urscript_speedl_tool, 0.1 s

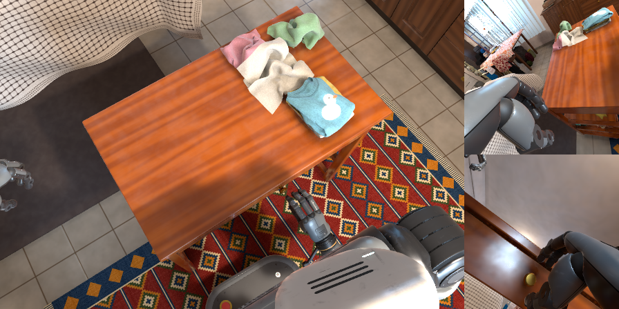R 174 1149 281, -54 26 80, -15 -97 22, 55, tips 17 10 123, 27 81 125, 6 82 124, -16 81 121. L -457 767 211, -1 100 1, -37 1 -93, 29, tips 16 -24 123, 26 -69 124, 6 -70 125, -15 -70 121. Base. Camera 1834, -1 93 36, 100 1 0

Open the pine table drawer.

speedl(in_tool([0.003, -0.003, 0.013, 0.00, 0.00, 0.00]), a=5) # right
rq_move(132) # right
set_thumb([0.000, 0.028, 0.000]) # right
set_index([-0.003, -0.017, 0.000]) # right
set_middle([0.000, 0.011, 0.000]) # right
set_ring([0.002, -0.026, 0.000]) # right
speedl(in_tool([0.000, 0.000, 0.000, 0.00, 0.00, 0.00]), a=5) # left
rq_move(176) # left
set_thumb([0.000, 0.000, 0.000]) # left
set_index([0.000, 0.000, 0.000]) # left
set_middle([0.000, 0.000, 0.000]) # left
set_ring([0.000, 0.000, 0.000]) # left
set_base([0.000, 0.000, 0.00])
